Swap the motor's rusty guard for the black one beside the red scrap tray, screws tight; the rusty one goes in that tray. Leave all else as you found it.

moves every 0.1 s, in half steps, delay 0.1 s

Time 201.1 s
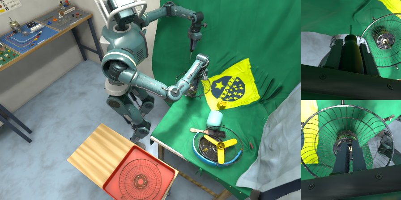C552 R572728464500600500410500455008e523686405 L569698525500600500533500405029e530658588

R511520542501494498500
R506536521503496499500
R501548509
R500552500
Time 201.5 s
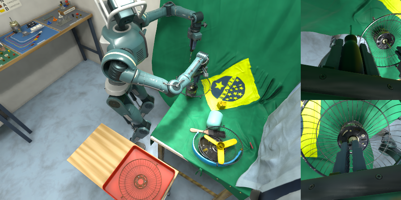C552 R574734472500600500413500451008e525686416 L569698525500600500533500405029e530658588

R500548500
R500534500
R497520501
R500510500
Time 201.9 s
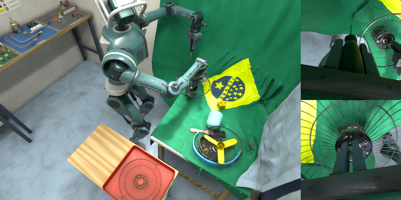C552 R574743472500600500413500451008e524690417 L569698525500600500533500405029e530658588

hold
hold
hold
R500506500502500494500
R498512499504502487500
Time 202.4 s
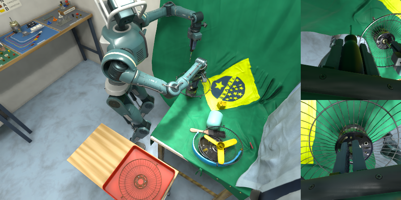C552 R574744472500600500413500451008e523690417 L569698525500600500533500405029e530658588

R498516499507502485500
R498514499506500487500
R498512499
R500510500501500496500
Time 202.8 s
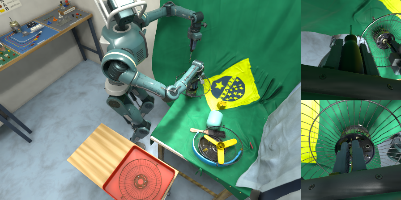C552 R574747472510599504413510451008e521694412 L569698525500600500533500405029e530658588

hold
R500500500500500500500
hold
hold
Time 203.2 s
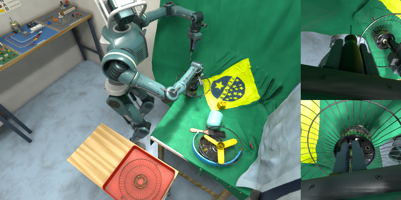C552 R574748472511599505413512451008e520694412 L569698525500600500533500405029e530658588

R500502500
R500504500
R500506500
R500508500
hold
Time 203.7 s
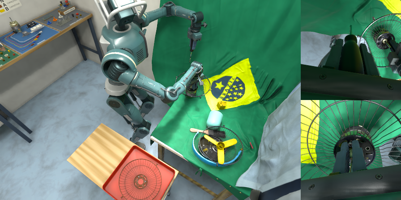C552 R574749472511599505413512451008e520695412 L569698525500600500533500405029e530658588

R500504500
hold
hold
R499502502500500500511
hold
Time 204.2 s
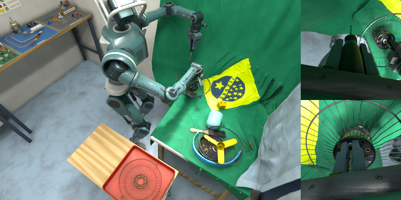C552 R574749472511599505413512451008e520695412 L569698525500600500533500405029e530658588

hold
hold
hold
hold
R500496500
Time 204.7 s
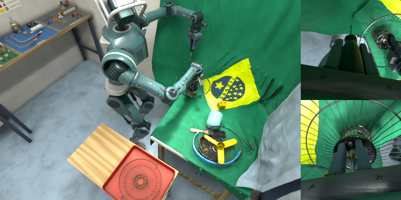C552 R574750472511599505413512451018e520695412 L569698525500600500533500405029e530658588

R501488498
R501474498
R500456500
R502442501
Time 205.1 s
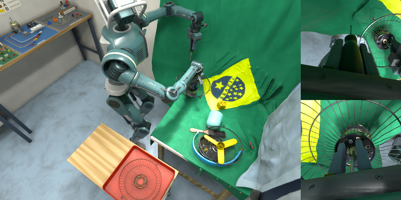C552 R574746472511599505413512452019e520694412 L569698525500600500533500405029e530658588

R503434499
R499440496500502500500
R496454488502506501500
R492472472501514503500
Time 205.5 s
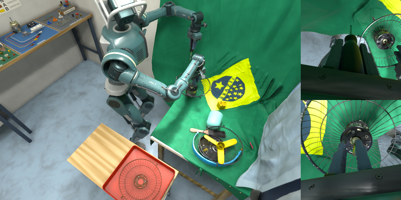C552 R574732472511599505413512452019e523689410 L569698525500600500533500405029e530658588

R487486449501526503500
R478498427503540503500e475508435
R468502405505552504500
R463506391504560506500
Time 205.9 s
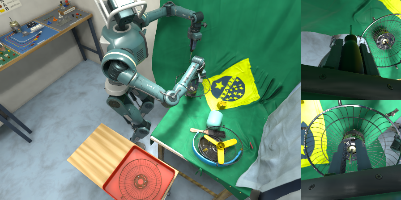C552 R570730459510599505404511475019e520690401 L569698525500600500533500405029e530658588

R457508382504564506500
R453510381503566505500
R450514384503566505500
R447516387504566506500
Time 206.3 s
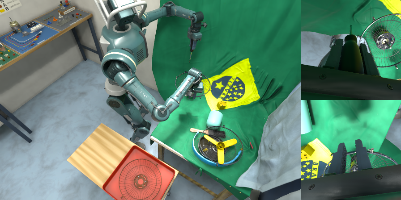C552 R560731433509600504403508524019e506693381 L569698525500600500533500405029e530658588

R444516389504566506500
R440518387503566505500
R438522389501566504500
R435524392503566505500
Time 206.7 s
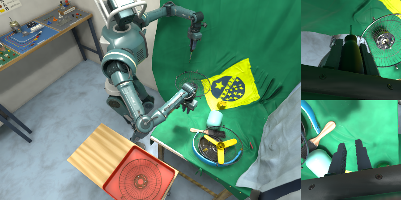C552 R548735408507600503427503568019e486693364 L569698525500600500533500405029e530658588

R432526395503566505500
R427528396501566504500
R424530399501564504500
R422532400501566504500
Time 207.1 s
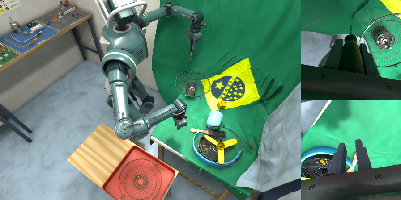C552 R532741385505600502469500595019e464684353 L569698525500600500533500405029e530658588

R419534401501566504500
R415538402501566504500
R411540405501566504500
R407540406501566504500
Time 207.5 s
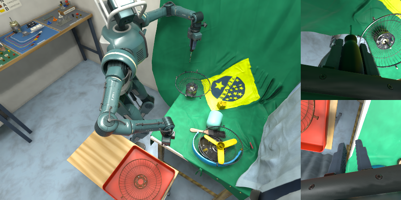C552 R514750363503600501520498598019e449662347 L569698525500600500533500405029e530658588

R406542408499564502500
R403546411499564502500e488458504
R402548415499564504500e491480503
R408546423499560504500
